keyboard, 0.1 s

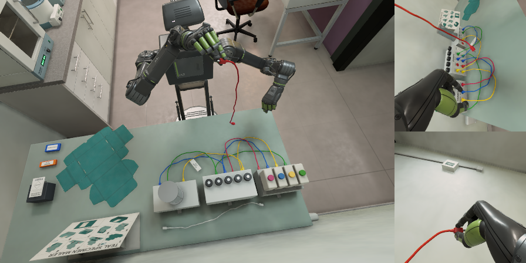R 46 419 439, 60 26 -76, 15 -97 -21, 2, tips 9 31 124, 17 52 126, 7 45 62, -10 43 56, -22 42 51. L 328 891 536, 23 94 -26, 77 -1 64, 14, tips 15 -26 125, 15 -68 126, 6 -43 74, -10 -40 66, -21 -39 60. Base. Camera 1175, -7 91 42, 100 7 0

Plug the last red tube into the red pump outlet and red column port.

R> x2 L> x1 B -12 6 0.0
